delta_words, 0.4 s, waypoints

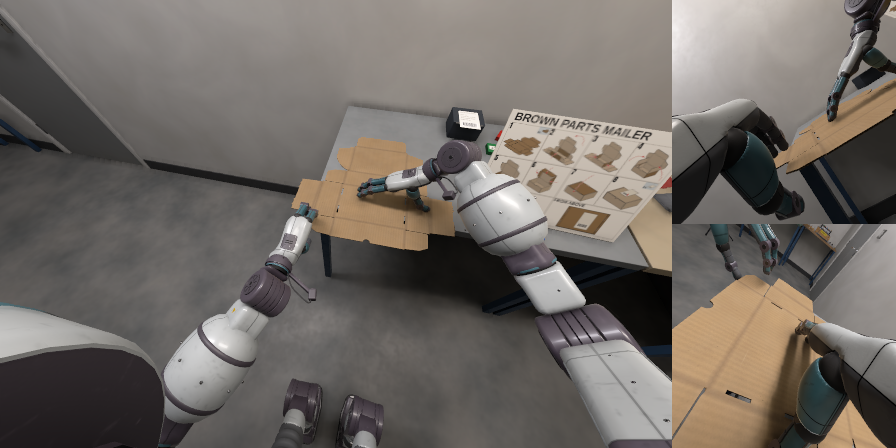R 196 606 471, 1 100 2, -95 0 33, 119, tips 19 -45 129, 37 175 121, 5 181 131. L -80 582 369, 16 71 68, -18 70 -69, 67, tips 21 -7 153, 30 -95 155, 6 -93 154. Base. Camera 1381, 0 84 54, 100 0 0

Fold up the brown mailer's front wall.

R down 18 near 1 tipnear 2 cw 1 tipright 2t503500501i500500500m497495505 L right 44 down 11 near 24 ccw 2 close 20t500482500i500505500m500503500 B500500500
